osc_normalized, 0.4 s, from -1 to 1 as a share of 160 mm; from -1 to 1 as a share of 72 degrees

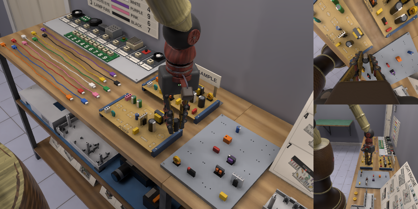R 561 -138 71, 0 0 -100, 78 -63 0, 20. Camera 45 -475 668, 60 46 -65, 62 -78 1

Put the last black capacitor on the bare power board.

[-0.093, 0.194, -0.066, -0.004, -0.004, 0.393, 0.85]
